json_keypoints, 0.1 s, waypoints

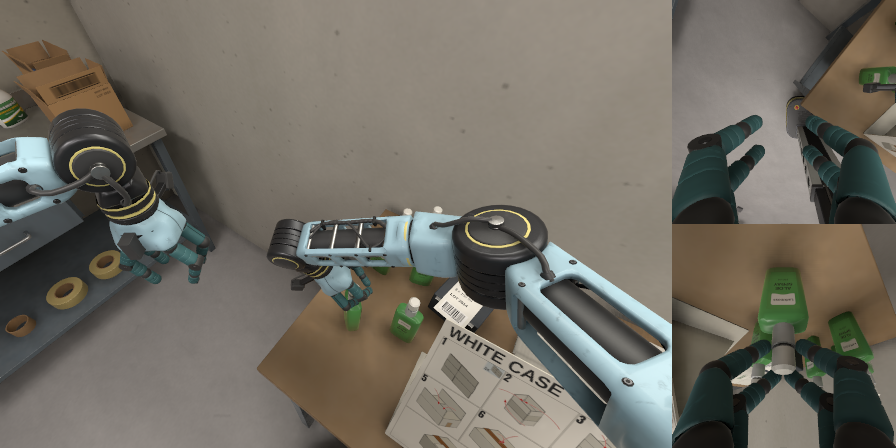R 457 -49 157, 8 -57 -82, 99 14 0, 24, tips 19 -21 131, 19 20 131, -19 8 131, -19 -11 131. L 398 254 333, 0 0 -100, 1 -100 0, 44, tips 19 30 131, 19 -30 131, -19 -30 131, -19 29 131. Base. Head 0 49. Camera 133 2 741, 66 0 -75, 0 -100 0
{"right": {"points": [446.8, 19.9, 255.5, 434.8, -51.7, 157.5, 478.5, -45.4, 157.5], "thumb": [18.6, -20.7, 130.8], "index": [18.6, 19.7, 131.3], "middle": [-18.6, 7.8, 131.0], "ring": [-18.6, -10.5, 130.8]}, "left": {"points": [397.6, 254.6, 452.5, 398.2, 222.3, 332.6, 397.6, 286.3, 332.5], "thumb": [18.6, 30.0, 131.3], "index": [18.6, -30.2, 131.3], "middle": [-18.6, -29.6, 131.1], "ring": [-18.6, 29.4, 130.9]}, "base": [0.0, 0.0, 0.000], "head": [0.001, 0.850]}

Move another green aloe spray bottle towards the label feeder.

{"right": {"points": [447.2, 19.8, 255.7, 443.9, -50.4, 157.6, 469.3, -46.6, 157.4], "thumb": [18.6, -15.5, 130.3], "index": [18.6, 12.9, 129.8], "middle": [-18.6, 0.5, 129.1], "ring": [-18.6, -2.2, 129.0]}, "left": {"points": [398.1, 254.4, 452.4, 398.4, 223.0, 332.3, 397.8, 286.7, 332.5], "thumb": [18.6, 30.4, 131.6], "index": [18.6, -30.0, 131.3], "middle": [-18.6, -29.6, 131.0], "ring": [-18.6, 29.3, 130.7]}, "base": [0.1, 0.1, 0.001], "head": [-0.016, 0.848]}
